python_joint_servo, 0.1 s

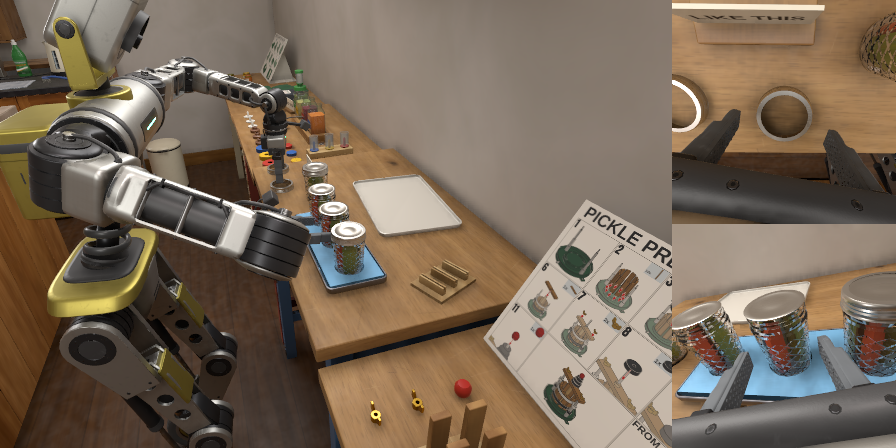R joints 73 22 -124 125 -23 -89 -68, 405 1 926, 90 35 -26, 36 -93 -1, 72. L joints 73 85 -86 118 -98 79 29, 340 376 913, 0 0 -100, -9 -100 0, 92. Torso joints 436. Base. Camera 333 -821 1413, 12 86 -50, 99 -16 -3
right.servo_j([1.270, 0.376, -2.164, 2.174, -0.399, -1.547, -1.192])
right.gripper.move(0.072)
left.servo_j([1.279, 1.483, -1.507, 2.062, -1.702, 1.385, 0.504])
left.gripper.move(0.092)
torso.move(0.436)
base.move(0.000, 0.000, 0.000)

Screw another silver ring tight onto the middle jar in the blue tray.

right.servo_j([1.275, 0.353, -2.131, 2.050, -0.369, -1.437, -1.171])
left.servo_j([1.229, 1.469, -1.546, 2.047, -1.754, 1.299, 0.515])
left.gripper.move(0.083)
torso.move(0.437)
